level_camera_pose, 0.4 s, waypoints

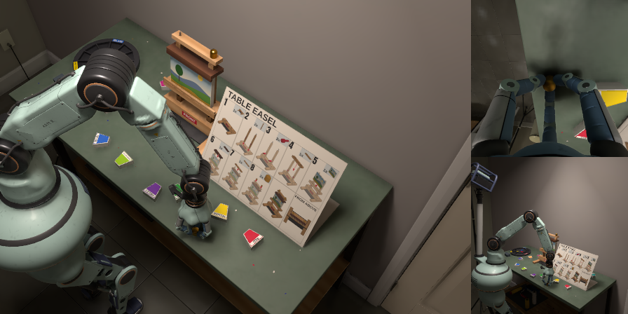R -124 1284 655, -7 99 -9, 95 10 31, 16, tips 0 -16 146, 13 8 146, -14 9 145. Base. Camera 1304, 0 81 58, 100 0 0
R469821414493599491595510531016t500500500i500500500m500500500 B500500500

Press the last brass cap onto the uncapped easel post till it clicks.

R469794441528596497582478553001t500516492i479488486m520487487
